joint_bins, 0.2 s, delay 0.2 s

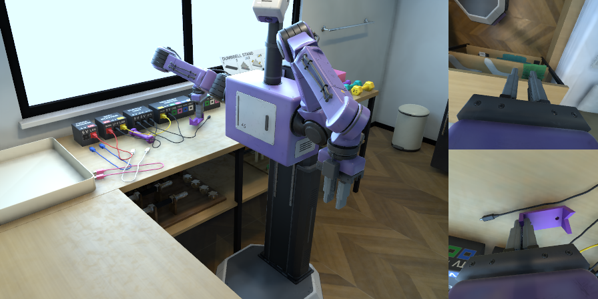R joints 126 55 -97 107 98 -74 -80, -91 -630 46, 0 -1 -100, 87 50 0, 7. L joints 160 -14 -57 114 49 -81 -41, 330 485 277, 0 0 -100, 0 100 0, 24. Torso joints 682. Base. Camera 1034 918 801, -57 -69 -45, -77 64 0

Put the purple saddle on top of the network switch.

131 127 114 108 124 108 164 0 128 128 128 128 128 127 128 64 127 128 128 128
